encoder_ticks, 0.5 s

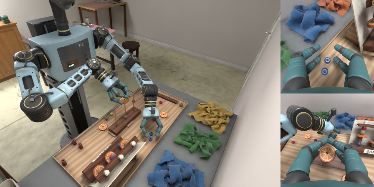R joints 74 29 -81 128 23 -94 171, 485 -11 199, 81 14 -56, 17 -99 0, 0, tips 19 -5 131, 19 8 130, -19 29 131, -19 -30 131. L joints 58 10 -56 59 61 -48 74, 671 -34 68, 47 -56 -68, -77 -64 0, 34, tips 19 25 131, 19 -25 131, -19 -25 131, -19 25 131. Torso joints 658. Base. Camera 910 -486 736, -45 64 -63, 81 59 2
2888,2374,1122,3509,2312,981,3997,0,19,-5,131,19,8,130,-19,29,131,-19,-30,131,2710,2159,1410,2719,2740,1497,2887,34,19,25,131,19,-25,131,-19,-25,131,-19,25,131,658,0,0,2048

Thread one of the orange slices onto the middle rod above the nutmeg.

2868,2375,1129,3509,2297,981,3988,16,19,-21,132,19,22,131,-19,27,131,-19,-28,131,2702,2149,1404,2696,2743,1517,2873,23,19,22,130,19,-20,130,-19,-21,130,-19,20,130,657,0,0,2048
